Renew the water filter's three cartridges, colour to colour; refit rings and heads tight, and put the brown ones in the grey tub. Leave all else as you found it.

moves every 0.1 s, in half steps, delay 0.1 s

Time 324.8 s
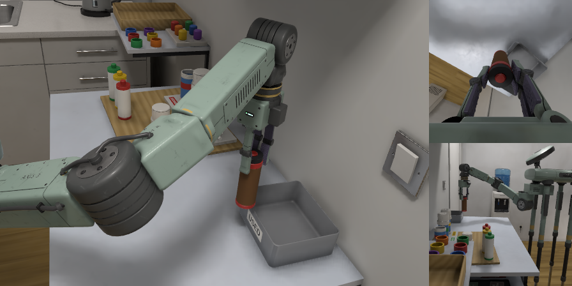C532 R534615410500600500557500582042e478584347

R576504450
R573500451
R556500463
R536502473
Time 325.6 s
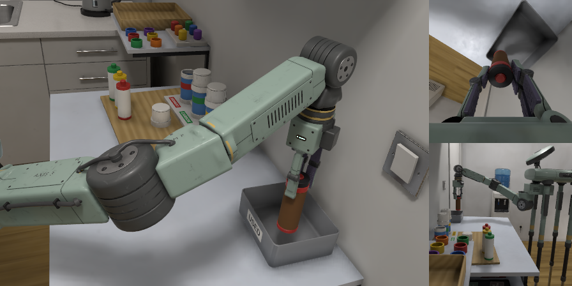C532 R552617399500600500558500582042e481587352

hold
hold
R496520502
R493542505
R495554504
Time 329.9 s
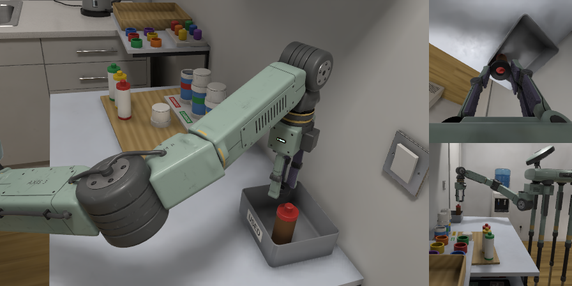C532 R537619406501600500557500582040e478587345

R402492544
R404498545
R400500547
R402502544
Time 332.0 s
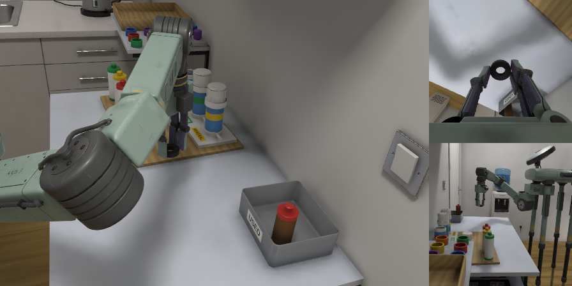C532 R486621434500600500557500582040e470579348

B499526500
B500528500
B500531501
B500534501
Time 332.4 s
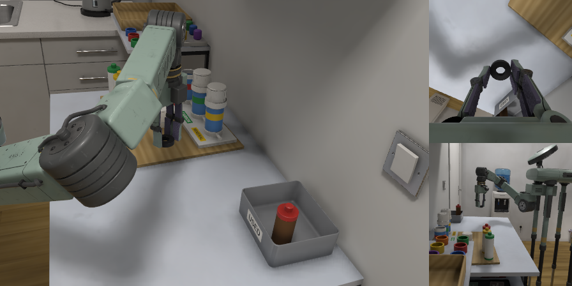C532 R481621446500600500557500582040e466579359

B499536500
B499537500
B500540500
B500541500
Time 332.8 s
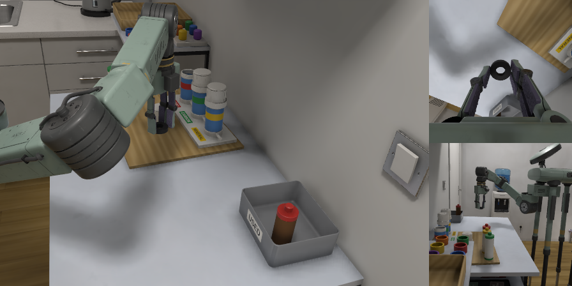C532 R476621460500600500557500582040e460579375

B499542500
B499543500
B500544500
B500544501
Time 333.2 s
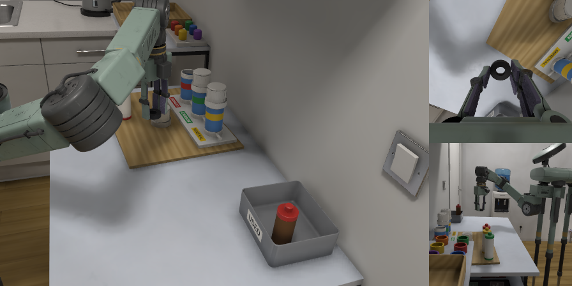C532 R469621480500600500557500582040e453579393

B499545501
B499544500
B499544500
B500541500
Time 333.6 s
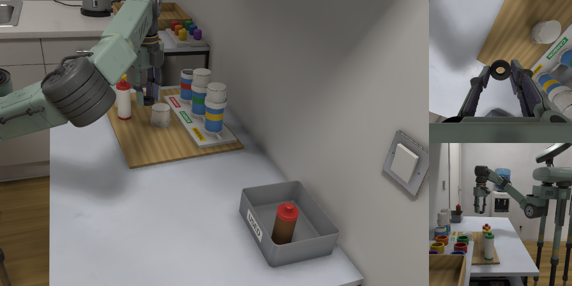C532 R463621496500600500557500582040e447579411

B500540500
B500538500
B499537501
B499534501
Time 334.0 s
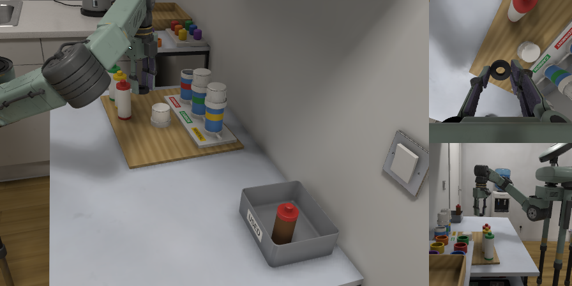C532 R457621512500600500557500582040e441579427

B500531500
B500529500
B500526500
B499523500
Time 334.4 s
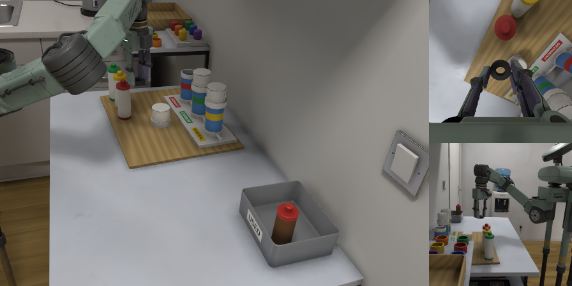C532 R453621525500600500557500582040e437579439

B500519500
B500515500
B500512500
B500508500
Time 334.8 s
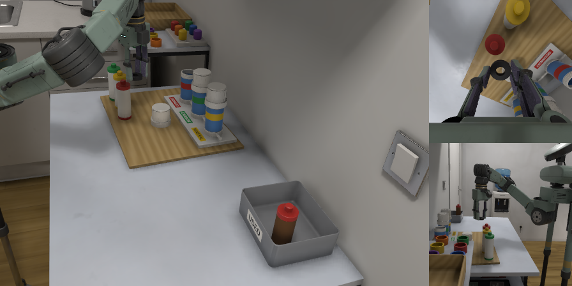C532 R450621533500600500557500582040e434579446

B500504500
hold
hold
hold
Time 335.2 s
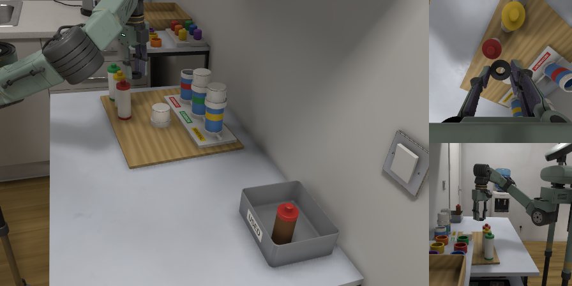C532 R449621534500600500557500582040e434579447

hold
R482496503
R466494506e506506504
R458496509e517520508
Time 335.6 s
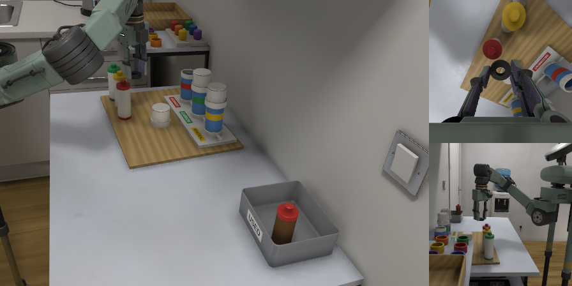C532 R446620534500600500557499582040e434579447

R463502509e513514510
R476504506498502501500e504502505
R492504501
R500504500501500502500
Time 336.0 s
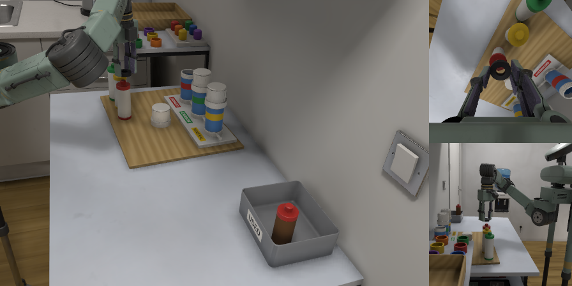C532 R440620536501600500558500582040e436581448

hold
R500500500
hold
hold
hold
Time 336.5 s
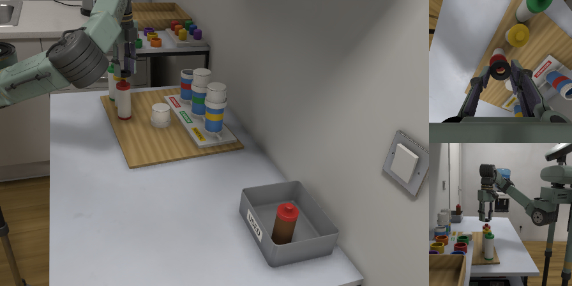C532 R440621536500600500557500582040e436582448

R494510496
R491520493
R494524496
R499522498
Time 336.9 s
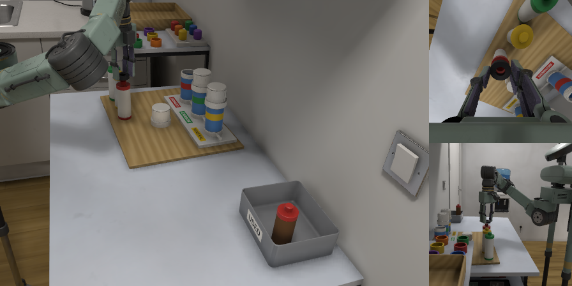C532 R439625535500600500557500582040e436583447

R500522500
R500518500
R500510500
hold
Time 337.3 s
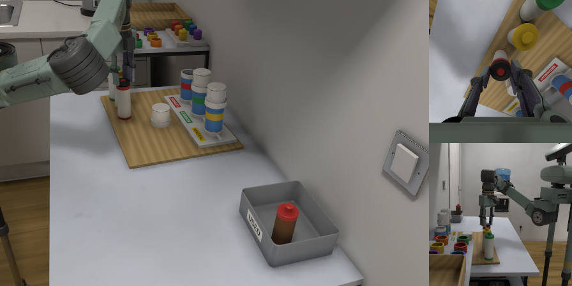C532 R439628535500600500557500582039e437585446

hold
hold
R500500500500500500522
hold
hold
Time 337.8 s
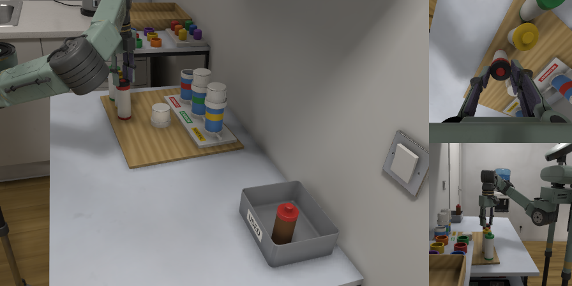C532 R439628535500600500557500582046e437585446

hold
hold
hold
R500512500
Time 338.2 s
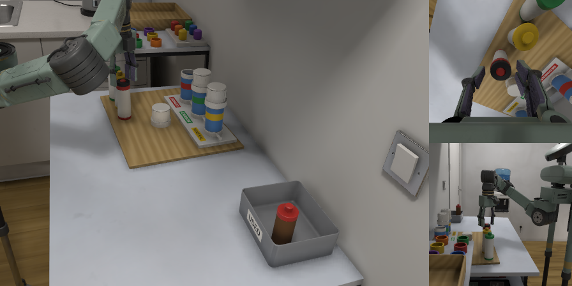C532 R439628535500600500557500582061e437585446

R502532499
R502536499
R500522500
hold
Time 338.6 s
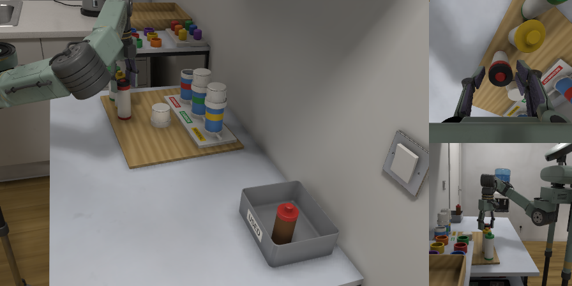C532 R439634535500600500557500582061e438587446

hold
R502500499
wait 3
R500500500500500500471
hold
hold
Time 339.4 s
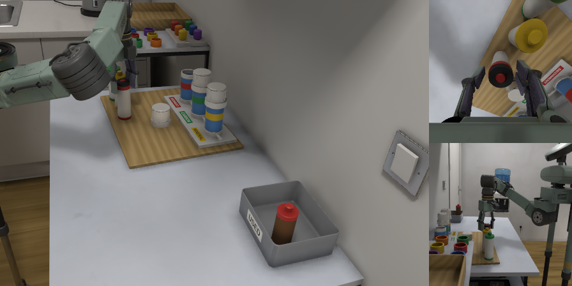C532 R439634535500600500557500582060e437587445

hold
hold
hold
hold
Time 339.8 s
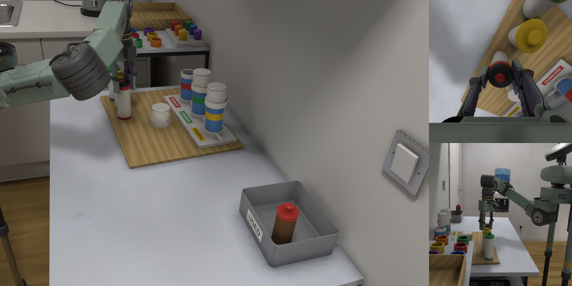C532 R439634535500600500557500582042e437587445

hold
R500488500
R500464500
R504442505499494498500
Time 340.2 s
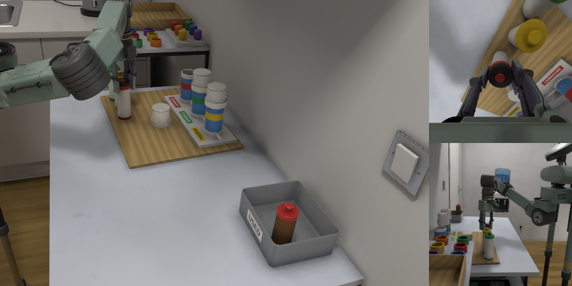C532 R439632535500600500557500582042e437586446

R511426510499484498500
R528420519500476500500
R548426531498470501500
R566432543500466500500
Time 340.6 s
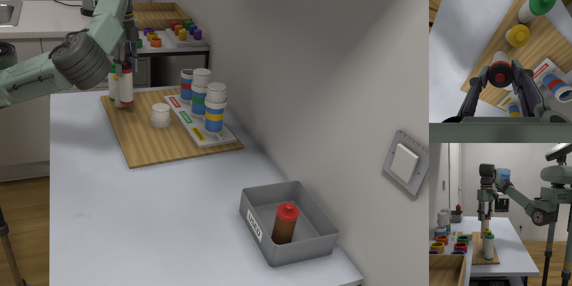C532 R444616538500600500546500589042e439582453

R576442550500466500500
R580452550499466498500
R586458552501466497500
R587466556501466497500
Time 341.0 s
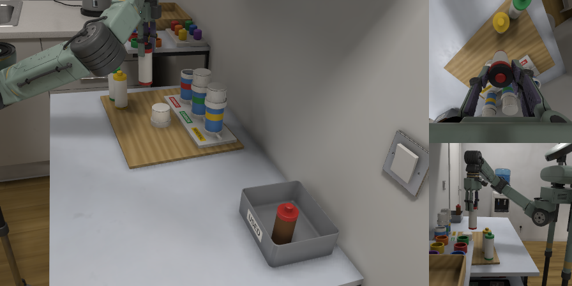C532 R460604548499600500522501598042e444580471

R587476556501466497500
R591486559500466496500e503490592
R591496559500466496500e495488596
R576502550500470496500e495496585
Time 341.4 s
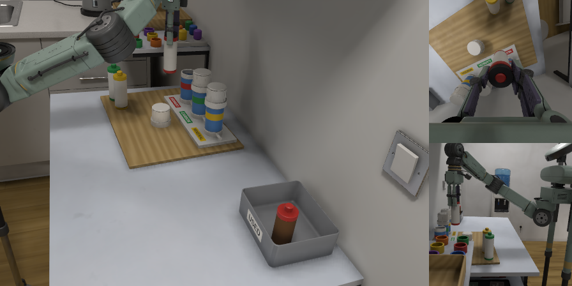C532 R482599562499600500493500600042e445579491

R558508538501476497500e496504567
R535512522501486497500
R517510510
R505506502
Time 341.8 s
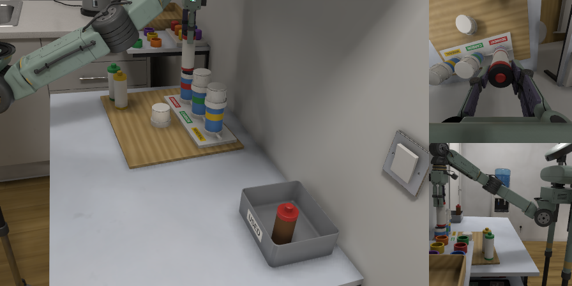C532 R490601568500600500482500598042e444580501

hold
hold
hold
R500504500
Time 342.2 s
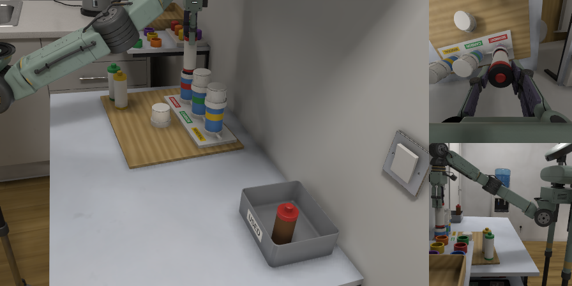C532 R490601568500600500482500598042e444580501

R499512498
R499530498
R500546500
R500564500
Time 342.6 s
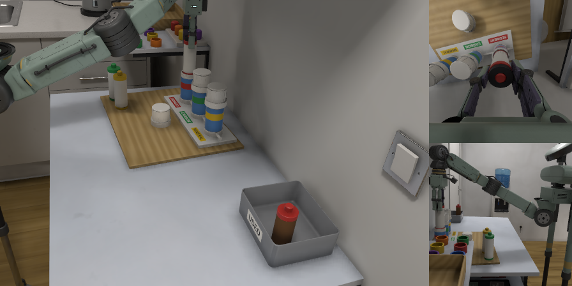C532 R490609568500600500482500598042e446583497

R500574500
R502576499
R500566500
R500546500
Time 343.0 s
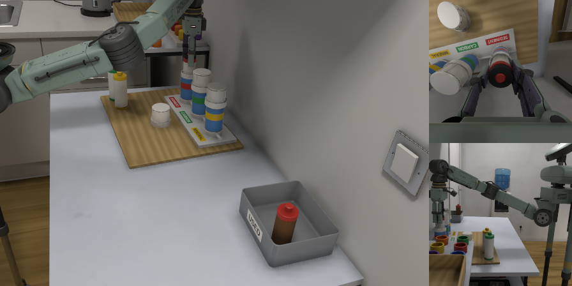C532 R490623568500600500482500598042e450591492

R500526500
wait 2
R500502500
hold
R500502500498500501540
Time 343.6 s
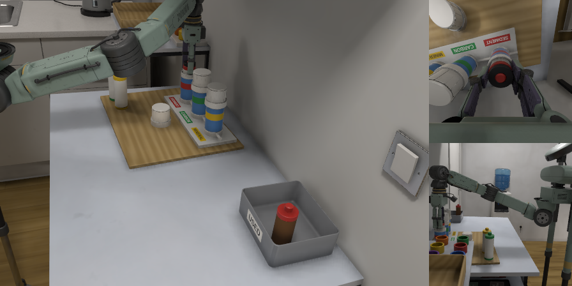C532 R490627568500600500482500598042e451592491

hold
R500502500500500500500
hold
hold
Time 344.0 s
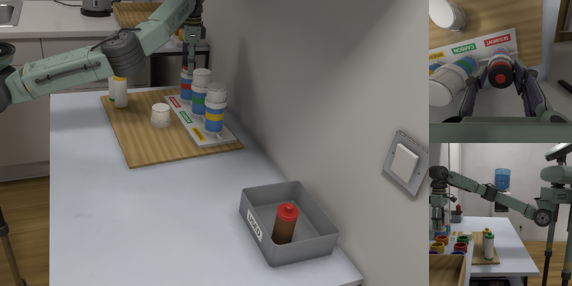C532 R490627568500600500482500598061e451592491

hold
hold
hold
R500488500
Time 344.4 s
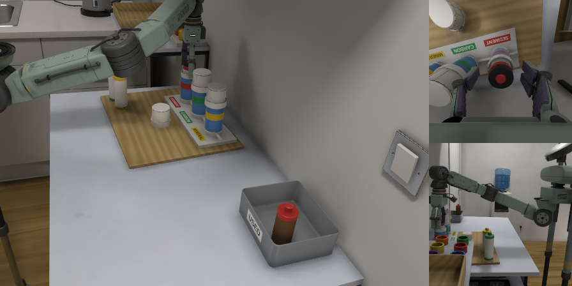C532 R490627568500600500482500598082e451592491

R500466500
R499450498500498500500
R497448497500496500500
R486456488500490500500
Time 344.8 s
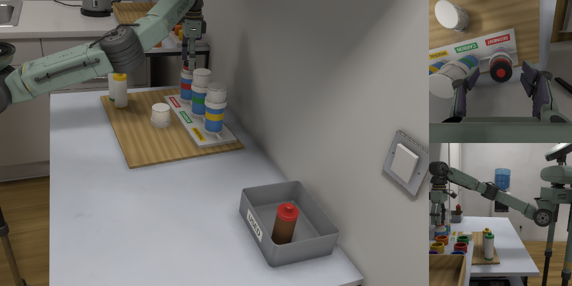C532 R490619567500600500481500598082e449588493

R471468473500484500500
R453484452500478500500
R441500434500472500500
R440520426500468500500
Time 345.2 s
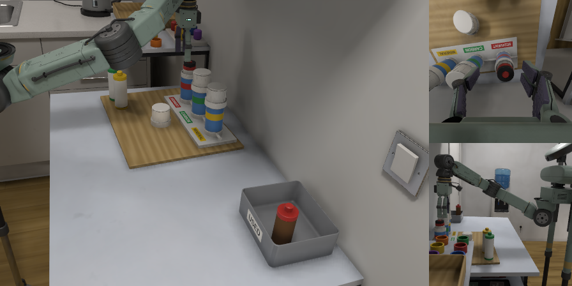C532 R482614560501600500468500595082e448587480

R447538423501466502500e489514398
R461554423499466503500e482512401
R475566426499468503500e484526413
R485578430499468503500
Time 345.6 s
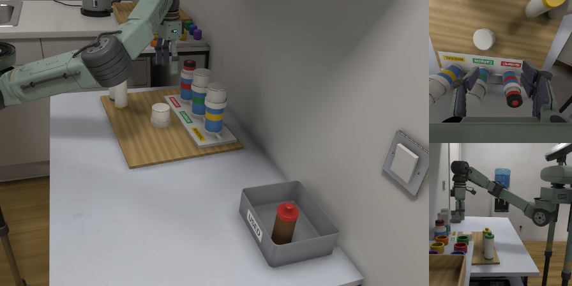C532 R472623543501600500445501583082e445591459

R491578439499468503500e483536431
R492572451499472503500e480518443
R496556469500480500500e486514462
R497538484500488500500
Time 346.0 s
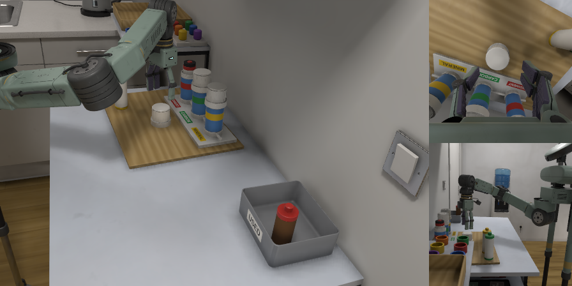C532 R470639531500600500428500569082e442597446

R499520494
hold
hold
R500500500
